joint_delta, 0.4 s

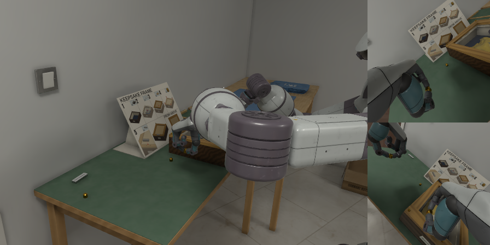R joints 79 32 -41 123 40 -99 40, 680 -57 133, -1 0 -100, 95 31 0, 3, tips 24 41 133, 27 72 135, 9 56 79. L joints 132 61 -104 118 60 -61 60, 729 227 136, 1 0 -100, -99 13 -1, 3, tips 25 -41 133, 27 -73 135, 9 -56 78. Torso joints 371. Base. Camera 200 1128 637, 48 -81 -34, -85 -52 3

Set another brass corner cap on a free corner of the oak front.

R464576553520550533463497t501504499i500496498m500500500 L501442502538480469574498t501496498i501504498m500500500 B500500500
